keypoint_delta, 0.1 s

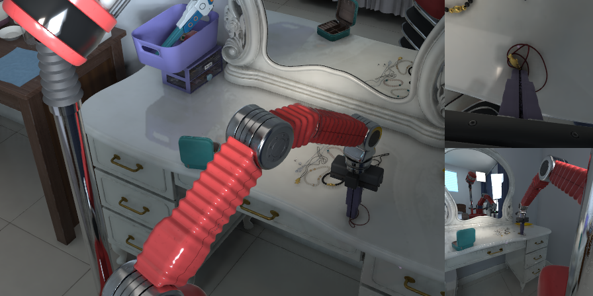R 310 1244 1282, 0 100 0, 86 0 -51, 2. Camera 2037, -2 62 79, 100 4 0

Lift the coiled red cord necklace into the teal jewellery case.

R500503500503500498495500503
